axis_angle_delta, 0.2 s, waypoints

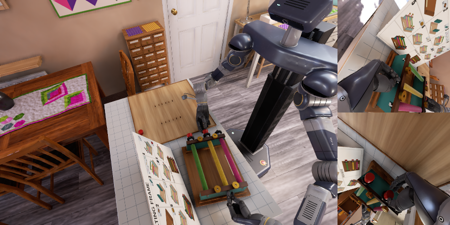R 448 -18 945, 34 94 0, 16 -6 -98, 23, tips 15 28 124, 24 66 125, 6 66 125, -10 40 66, -21 39 59. L 559 303 947, -23 -97 -9, -76 12 64, 0, tips 16 -54 119, 27 -48 124, 5 -41 119, -10 -43 56, -22 -42 50. Base. Camera 805 379 1715, -25 -60 -76, -87 49 -10

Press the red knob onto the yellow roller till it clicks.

right position: 0.0 -0.3 0.0; rotation: -0.33 0.64 0.70 0.1; gripper: 1.6; thumb: 0.0 0.3 0.0; index: 0.0 -0.5 0.0; middle: 0.0 -0.5 0.0; ring: 0.0 0.0 0.0; little: 0.0 0.0 0.0
left position: 0.0 0.0 0.0; thumb: -0.2 0.8 0.3; index: -0.1 -0.2 0.1; middle: 0.0 -0.9 0.4; ring: 0.0 -0.1 -0.1; little: 0.0 0.0 -0.1
base: 0.0 0.0 0.0
